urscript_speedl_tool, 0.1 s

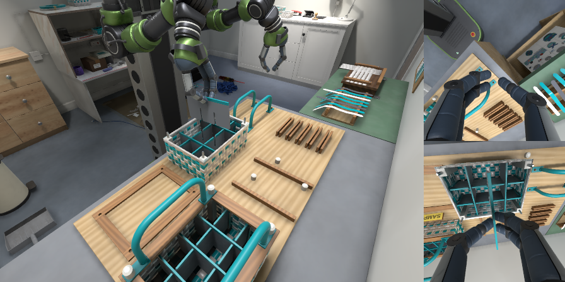R -23 259 498, 29 95 -9, 61 -11 79, 0, tips 0 -8 144, 12 7 146, -12 7 146. L 238 313 855, 0 100 0, 100 0 3, 12, tips 0 15 145, 12 -14 147, -12 -14 146. Base. Camera 1273, -2 64 77, 100 3 0

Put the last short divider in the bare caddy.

speedl(in_tool([-0.004, -0.003, 0.015, 0.00, 0.00, 0.00]), a=5) # right
rq_move(255) # right
set_thumb([0.000, 0.000, 0.000]) # right
set_index([0.000, 0.000, 0.000]) # right
set_middle([0.000, 0.000, 0.000]) # right
speedl(in_tool([0.000, 0.000, 0.000, 0.00, 0.00, 0.00]), a=5) # left
rq_move(231) # left
set_thumb([0.000, 0.000, 0.000]) # left
set_index([0.000, 0.000, 0.000]) # left
set_middle([0.000, 0.000, 0.000]) # left
set_base([0.000, 0.000, 0.00])
